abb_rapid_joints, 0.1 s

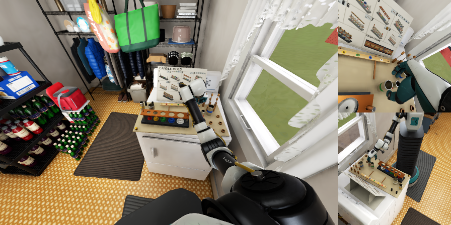R joints 32 24 89 -7 -98 47, 522 -466 1068, 0 1 -100, 53 -85 -1, 47, tips 15 16 124, 24 78 125, 6 78 125, -10 40 67, -21 39 60. Torso joints 443. Base. Head -26 43. Camera 67 -41 1558, 66 -32 -69, -44 -90 0
MoveAbsJ [32.3,24.2,89.3,-6.5,-98.2,46.7], vmax, fine, tool0;
g_MoveTo 47.4;
Set_thumb [15.3,15.6,123.9];
Set_index [24.1,78.0,125.0];
Set_middle [6.0,77.9,125.0];
Set_ring [-10.1,40.2,66.5];
Set_little [-21.1,39.1,59.7];
Set_torso [443.3];
Set_base [0.0,0.0,0.0];
Set_head [-25.8,43.1];

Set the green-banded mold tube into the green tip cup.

MoveAbsJ [29.9,25.1,87.6,-6.4,-95.0,49.1], vmax, fine, tool0;
g_MoveTo 47.5;
Set_thumb [15.4,15.3,123.9];
Set_index [23.7,77.7,124.7];
Set_middle [6.0,78.1,125.0];
Set_ring [-10.1,40.2,66.6];
Set_little [-21.6,39.1,60.1];
Set_base [0.1,0.0,0.0];
